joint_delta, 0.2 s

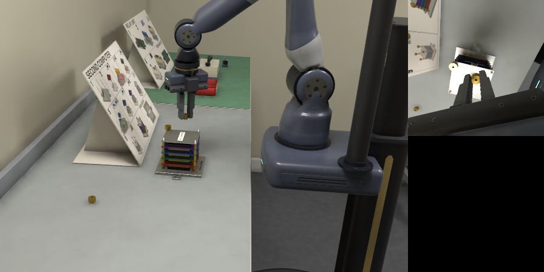R joints -9 20 107 0 53 -111, 399 55 144, 0 -1 -100, -86 -51 1, 16. Torso joints 537. Base. Camera 263 1322 605, 6 -92 -38, -100 -8 4

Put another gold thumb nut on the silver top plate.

R448486519504491304497 B500500500
